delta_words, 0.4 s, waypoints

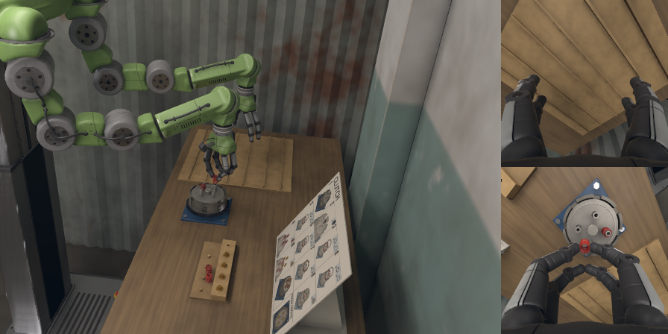R -33 847 1363, 0 100 -1, -74 0 67, 11, tips 18 -13 147, 18 14 147, -18 7 144, -18 -6 144. L 35 854 1700, 0 100 0, -64 0 77, 126, tips 18 76 146, 18 -76 146, -18 -71 147, -18 72 147. Base. Camera 975, 4 51 86, 100 -8 0

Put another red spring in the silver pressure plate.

R right 1 down 12 away 16 cw 8 close 11t500507497i500490497m500498500r500502500 L right 0t500500500i500499499m500500500r500500500 B500500500
